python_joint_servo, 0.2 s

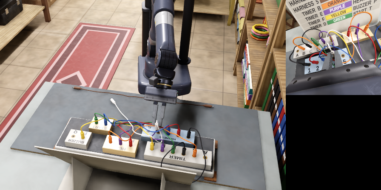R joints 1 29 75 -15 33 21, 679 -42 237, 68 -15 -72, -22 -98 0, 11. Torso joints 297. Base. Camera 1468 -109 1022, -77 2 -64, 2 100 1
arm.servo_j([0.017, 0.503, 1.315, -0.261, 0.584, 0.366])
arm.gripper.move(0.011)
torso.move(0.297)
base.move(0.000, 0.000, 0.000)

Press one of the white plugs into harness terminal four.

arm.gripper.move(0.000)
